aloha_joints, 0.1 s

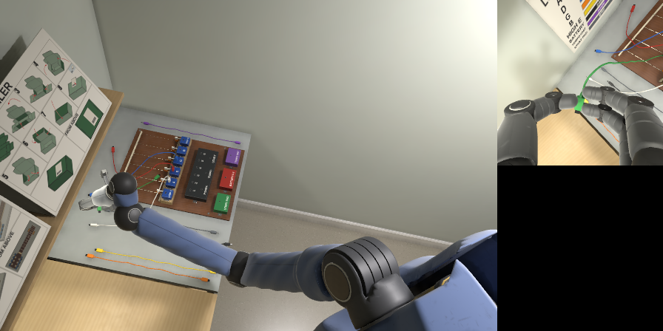R joints 10 23 39 104 51 -101 92, 567 -870 277, 35 -35 -87, -93 -6 -35, 6, tips 0 -15 158, 15 13 160, -15 13 160. Torso joints 933. Base. Camera 505 -137 1557, -32 -45 -83, -90 42 12
[0.183, 0.398, 0.683, 1.815, 0.891, -1.755, 1.598, 0.04, 0.000, -0.015, 0.158, 0.015, 0.013, 0.160, -0.015, 0.013, 0.160, 0.933, 0.000, 0.000, 0.000]

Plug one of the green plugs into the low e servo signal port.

[0.209, 0.346, 0.820, 1.906, 0.782, -1.763, 1.319, 0.00, 0.000, -0.011, 0.156, 0.015, 0.010, 0.158, -0.015, 0.010, 0.158, 0.933, 0.000, 0.000, 0.000]
